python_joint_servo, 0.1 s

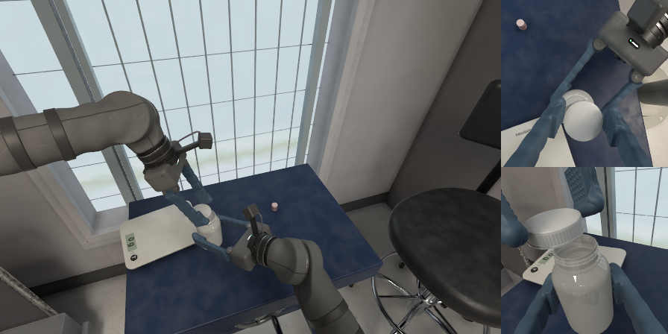R joints -8 6 -12 124 -160 57 -44, 509 -49 886, 74 59 -31, 62 -78 1, 54. L joints 94 22 -96 93 131 -81 161, 499 -43 977, -12 -35 -93, -94 33 0, 46. Camera 100 -26 1435, 72 -24 -65, -31 -95 0
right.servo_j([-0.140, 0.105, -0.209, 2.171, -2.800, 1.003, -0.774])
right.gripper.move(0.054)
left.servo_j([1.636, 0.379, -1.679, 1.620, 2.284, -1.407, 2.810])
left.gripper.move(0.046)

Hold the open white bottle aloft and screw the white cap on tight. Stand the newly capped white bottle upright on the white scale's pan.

right.servo_j([-0.146, 0.099, -0.231, 2.180, -2.813, 1.006, -0.774])
right.gripper.move(0.048)
left.servo_j([1.637, 0.378, -1.679, 1.620, 2.282, -1.406, 2.811])
left.gripper.move(0.041)
